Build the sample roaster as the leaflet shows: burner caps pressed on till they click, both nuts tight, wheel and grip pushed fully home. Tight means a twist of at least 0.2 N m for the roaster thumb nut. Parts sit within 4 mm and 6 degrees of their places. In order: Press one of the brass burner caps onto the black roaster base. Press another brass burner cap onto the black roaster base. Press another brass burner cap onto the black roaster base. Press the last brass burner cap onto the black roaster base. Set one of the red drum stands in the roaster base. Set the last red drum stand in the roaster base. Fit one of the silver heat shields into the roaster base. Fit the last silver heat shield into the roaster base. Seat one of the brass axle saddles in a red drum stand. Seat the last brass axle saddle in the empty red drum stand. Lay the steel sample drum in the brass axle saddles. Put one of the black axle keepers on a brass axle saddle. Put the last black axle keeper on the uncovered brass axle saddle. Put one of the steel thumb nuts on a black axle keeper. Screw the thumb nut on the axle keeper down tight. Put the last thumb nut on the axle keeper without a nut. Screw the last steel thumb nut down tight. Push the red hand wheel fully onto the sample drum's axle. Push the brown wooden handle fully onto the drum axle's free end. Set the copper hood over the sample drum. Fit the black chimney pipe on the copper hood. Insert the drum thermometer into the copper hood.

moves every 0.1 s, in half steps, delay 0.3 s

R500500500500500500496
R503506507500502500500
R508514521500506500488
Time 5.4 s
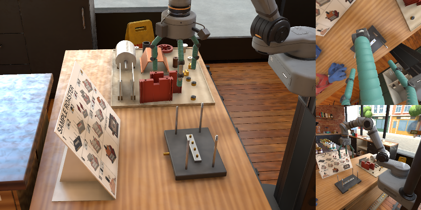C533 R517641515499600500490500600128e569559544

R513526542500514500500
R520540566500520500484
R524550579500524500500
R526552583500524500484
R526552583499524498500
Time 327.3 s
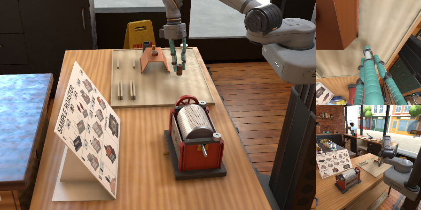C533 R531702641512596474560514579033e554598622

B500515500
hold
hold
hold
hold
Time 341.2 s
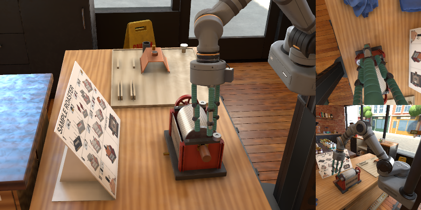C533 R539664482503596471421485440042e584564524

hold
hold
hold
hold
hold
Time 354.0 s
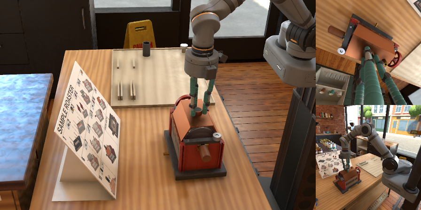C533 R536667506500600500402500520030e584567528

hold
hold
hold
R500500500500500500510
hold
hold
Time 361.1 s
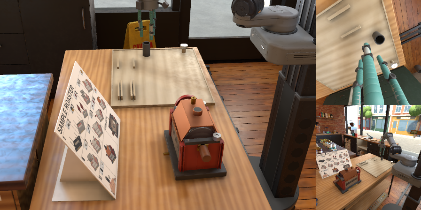C533 R494682698502600500467501594054e539595667

R495518509
R499510503
R500506500
hold
hold
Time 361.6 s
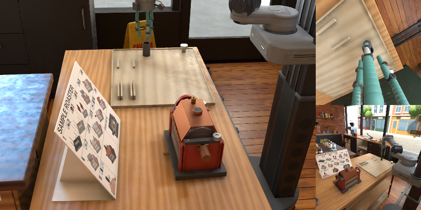C533 R491687706501600500473500596054e537601673

hold
hold
hold
R502510499
R504520500501502502500e500514496
R504532500
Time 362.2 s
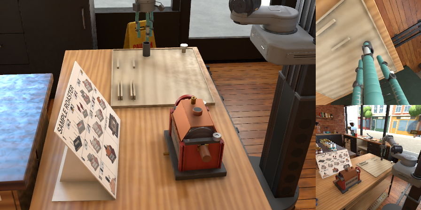C533 R491688706501600500473500596054e537601673

R504538500
R504542500
R501538502
R500528500
R499516498
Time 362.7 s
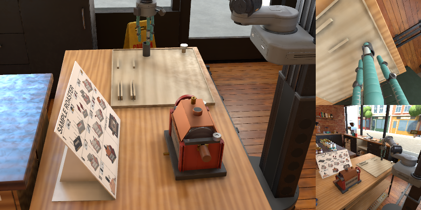C533 R492695706500600501474499596054e537606672

hold
hold
R501500502498500501476
hold
R500500500500500500500
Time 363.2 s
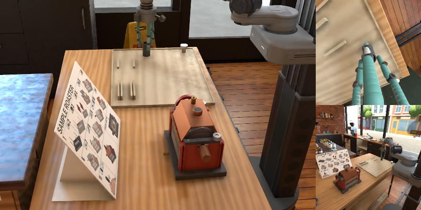C533 R492701706500600501474499596054e537609672

R499500498
hold
hold
hold
hold
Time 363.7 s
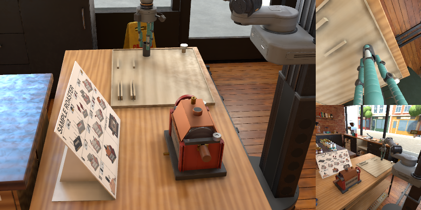C533 R492701706500600500474500596039e537609672

R500494500
R500486500
R500478500
R500476500
R500482500
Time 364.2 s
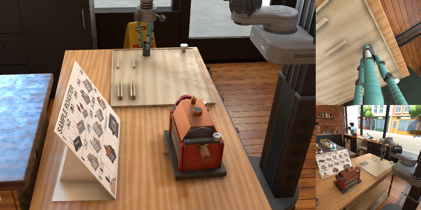C533 R492700706500600500474500596039e537608672

hold
hold
hold
R500498500 B500505500
B500517500
B500530500
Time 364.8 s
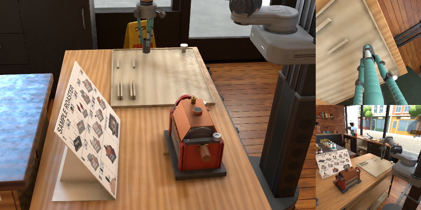C533 R492696706500600500474500596039e537605672

B500536500
B500530500
B500515500
hold
hold
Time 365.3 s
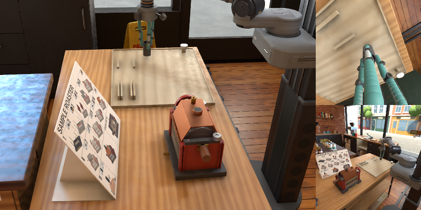C533 R493696693500600500474500596039e539605658

hold
hold
hold
hold
hold
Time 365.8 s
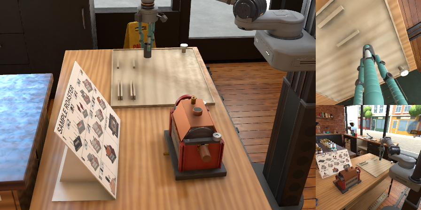C533 R493696692500600500474500596039e539605658

R503494483
R507488459
R514478431
R520472411
R524468400
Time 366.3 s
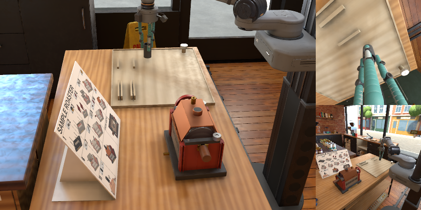C533 R494695689499600500474500596039e539603654

R527468397
R526468395
R525468393e526462419
R524468396
R524468396
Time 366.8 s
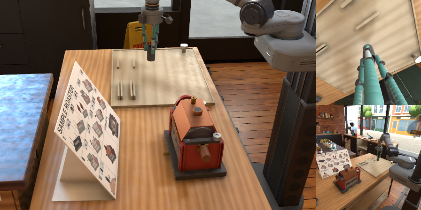C533 R500687664498600500474499596039e546587632

R524468396
R524468396
R525468393
R525468393
R524468396
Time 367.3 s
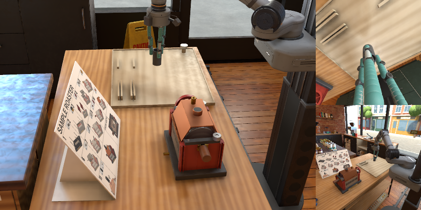C533 R506679635498600500474499596039e556577611

R522468397
R522468397
R523468394e531488439
R524468396501500497500
R525468398
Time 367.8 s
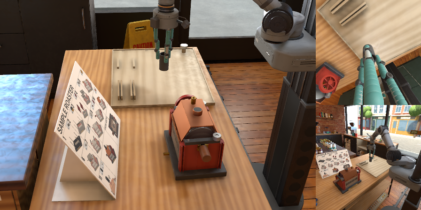C533 R513670606499600500474500596039e566568593

R524470396
R522470397
R524468396
R524468396
R525470398
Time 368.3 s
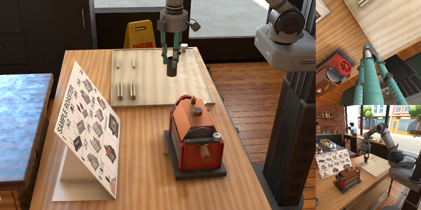C533 R520661577500600501474499597039e575565577

R522470397
R522470397
R524470396e513512452
R524472396
R525474393
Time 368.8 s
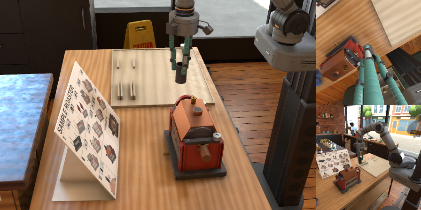C533 R526653548500600501474499597039e581564564

R523478394
R521484399
R519496409
R516510426
R509522458
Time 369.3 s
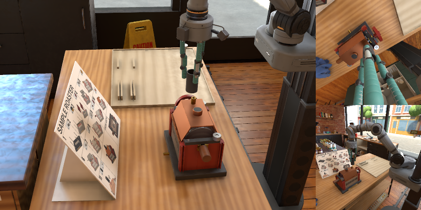C533 R533646519500600501474499597039e582569549

R502526486
R498522501497500499500
R499512503
hold
R500502500
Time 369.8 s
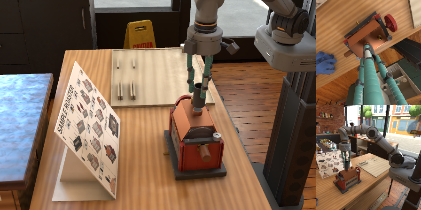C533 R536650506500600500474500597039e581574543

hold
hold
hold
hold
hold
